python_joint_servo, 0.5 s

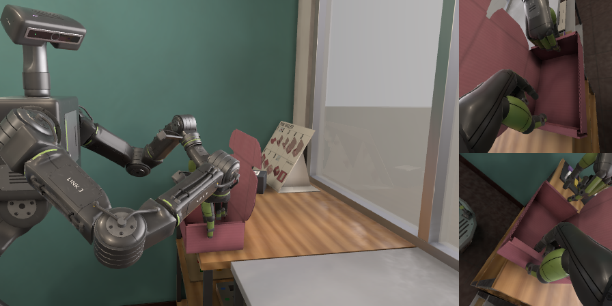R joints 48 36 -42 97 85 -85 -47, 457 -127 59, 1 -1 -100, -1 100 -1, 6, tips 15 32 124, 15 61 126, 6 43 74, -10 40 66, -21 39 60. L joints 49 28 -38 111 61 -89 -1, 461 70 118, 1 1 -100, -53 85 1, 18, tips 15 -24 125, 15 -70 126, 6 -44 74, -10 -40 66, -21 -39 59. Torso joints 350. Base. Camera 303 -1099 444, 20 96 -17, 98 -20 2
right.servo_j([0.843, 0.635, -0.737, 1.688, 1.484, -1.488, -0.814])
right.gripper.move(0.006)
right.move_thumb(0.015, 0.032, 0.124)
right.move_index(0.015, 0.061, 0.126)
right.move_middle(0.006, 0.043, 0.074)
right.move_ring(-0.010, 0.040, 0.066)
right.move_little(-0.021, 0.039, 0.060)
left.servo_j([0.857, 0.493, -0.669, 1.938, 1.068, -1.551, -0.025])
left.gripper.move(0.018)
left.move_thumb(0.015, -0.024, 0.125)
left.move_index(0.015, -0.070, 0.126)
left.move_middle(0.006, -0.044, 0.074)
left.move_ring(-0.010, -0.040, 0.066)
left.move_little(-0.021, -0.039, 0.059)
torso.move(0.350)
base.move(0.000, 0.000, 0.000)

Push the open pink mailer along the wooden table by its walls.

right.gripper.move(0.005)
right.move_middle(0.006, 0.044, 0.074)
left.servo_j([0.841, 0.540, -0.637, 1.741, 1.406, -1.591, -0.675])
left.move_thumb(0.015, -0.023, 0.125)
left.move_index(0.015, -0.070, 0.125)
